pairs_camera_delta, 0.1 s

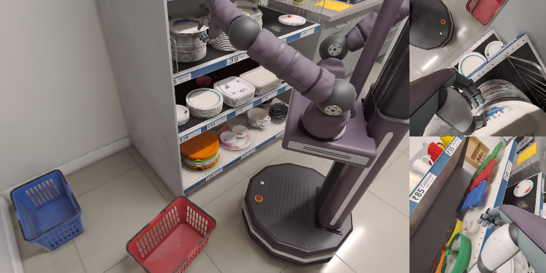R 327 -797 1102, -91 -26 33, 41 -40 82, 114, tips 15 -24 137, 21 109 141, 4 109 141, -13 110 136, -28 111 118. L -21 -505 1248, -54 -19 82, -24 -90 -37, 17, tips 15 -26 139, 21 -58 140, 4 -58 140, -13 -58 136, -28 -60 121. Camera 1542, 0 -74 -67

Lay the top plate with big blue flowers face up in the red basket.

R: position x=+0 y=+0 z=+0 rotation rx=+0.1 ry=+0.0 rz=+0.0 | L: position x=+0 y=+0 z=+0 grip=+6 thumb thumb_x=+0 thumb_y=+3 thumb_z=+0 index index_x=-1 index_y=-3 index_z=+1 middle middle_x=+0 middle_y=-3 middle_z=+0 ring ring_x=+0 ring_y=-4 ring_z=+0 little little_x=+0 little_y=-4 little_z=+0
